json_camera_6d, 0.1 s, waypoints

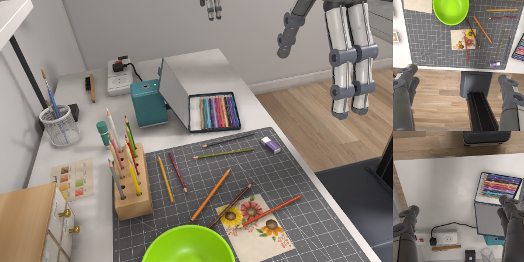R 37 -383 897, 8 77 63, 23 60 -77, 126, tips 0 -75 146, 12 74 147, -12 74 147. L 142 -73 354, 8 77 63, -23 -60 77, 126, tips 0 75 145, 12 -74 147, -12 -74 147. Camera 532, -8 -77 -63
{"right": {"position": [0.037, -0.383, 0.897], "rotation": [0.970, -0.206, 0.131, 0.231, 0.598, -0.767], "gripper": 0.126, "thumb": [0.000, -0.075, 0.146], "index": [0.012, 0.074, 0.147], "middle": [-0.012, 0.074, 0.147]}, "left": {"position": [0.142, -0.073, 0.354], "rotation": [-0.970, 0.206, -0.131, -0.231, -0.598, 0.767], "gripper": 0.126, "thumb": [0.000, 0.075, 0.145], "index": [0.012, -0.074, 0.147], "middle": [-0.012, -0.074, 0.147]}}

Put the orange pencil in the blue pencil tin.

{"right": {"position": [0.037, -0.383, 0.897], "rotation": [0.970, -0.206, 0.131, 0.231, 0.598, -0.767], "gripper": 0.126, "thumb": [0.000, -0.075, 0.146], "index": [0.012, 0.074, 0.147], "middle": [-0.012, 0.074, 0.147]}, "left": {"position": [0.142, -0.073, 0.354], "rotation": [-0.970, 0.206, -0.131, -0.231, -0.598, 0.767], "gripper": 0.126, "thumb": [0.000, 0.075, 0.145], "index": [0.012, -0.074, 0.147], "middle": [-0.012, -0.074, 0.147]}}
